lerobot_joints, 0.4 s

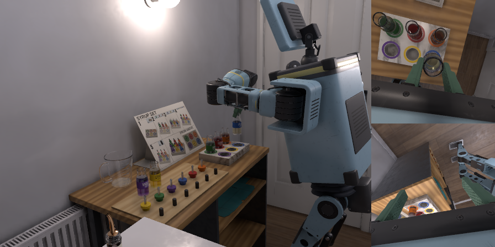R joints 146 93 -118 125 -72 93 130, 313 -394 1095, 2 25 -97, -100 8 0, 110. L joints 107 -1 -86 89 73 -96 -85, 456 -85 1078, 33 3 -95, 12 -99 1, 37. Torso joints 491. Base. Camera -429 1278 1470, 66 -71 -26, -74 -67 -5
{"right_j1.pos": 145.6, "right_j2.pos": 93.2, "right_j3.pos": -117.9, "right_j4.pos": 125.3, "right_j5.pos": -72.2, "right_j6.pos": 93.2, "right_j7.pos": 129.7, "right_grip.pos": 100, "left_j1.pos": 106.6, "left_j2.pos": -1.2, "left_j3.pos": -85.6, "left_j4.pos": 88.7, "left_j5.pos": 73.4, "left_j6.pos": -95.8, "left_j7.pos": -84.6, "left_grip.pos": 33, "t1.pos": 490.8, "forward.pos": 0.0, "left.pos": 0.0, "turn_left.pos": 0.0}

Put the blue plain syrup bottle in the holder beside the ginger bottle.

{"right_j1.pos": 145.8, "right_j2.pos": 93.3, "right_j3.pos": -117.8, "right_j4.pos": 125.4, "right_j5.pos": -72.1, "right_j6.pos": 93.3, "right_j7.pos": 129.7, "right_grip.pos": 100, "left_j1.pos": 102.6, "left_j2.pos": -3.1, "left_j3.pos": -90.3, "left_j4.pos": 87.3, "left_j5.pos": 69.5, "left_j6.pos": -91.4, "left_j7.pos": -82.6, "left_grip.pos": 0, "t1.pos": 490.4, "forward.pos": 0.0, "left.pos": 0.0, "turn_left.pos": 0.0}
